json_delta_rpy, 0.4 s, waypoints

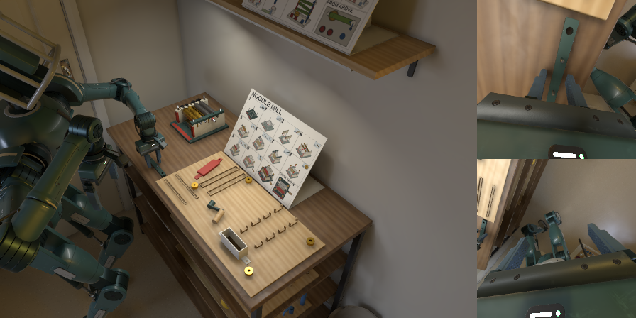R 281 -266 1114, -1 0 -100, -26 -97 0, 110. L 352 180 819, 0 -1 -100, -87 -49 1, 36. Base. Camera 550 -1034 1854, 10 75 -65, 99 -13 0

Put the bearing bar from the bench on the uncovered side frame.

{"left": {"rotation": {"roll": 0.0, "pitch": -0.1, "yaw": 0.0}, "grip": 0.00}, "base": {"forward": 0.1, "left": -0.1, "turn_left": 0.0}}
